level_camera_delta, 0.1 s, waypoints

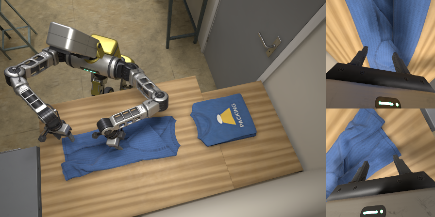R -487 1103 270, 5 96 -26, -98 11 19, 70. L -189 1094 255, 20 98 -8, 12 6 99, 70. Base. Camera 1223, 2 93 38, 100 -3 0

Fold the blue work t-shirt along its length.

R500500500500502500500 L499500500500501500500 B500500500
